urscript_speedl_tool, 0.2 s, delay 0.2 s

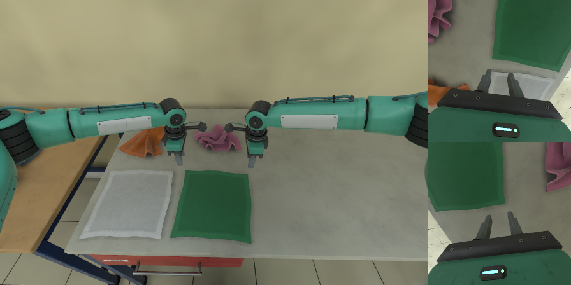R 136 563 450, 0 100 -3, 3 3 100, 37. L -127 562 460, 0 100 -3, -5 -3 -100, 37. Base. Head 0 46. Camera 1481, 0 72 69, 100 0 0

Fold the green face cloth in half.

speedl(in_tool([0.011, 0.004, 0.120, 0.01, 0.00, 0.06]), a=5) # right
rq_move(177) # right
speedl(in_tool([0.028, -0.022, 0.116, -0.01, 0.00, 0.02]), a=5) # left
rq_move(175) # left
set_base([0.000, 0.000, 0.00])
set_head([0.00, 0.00])
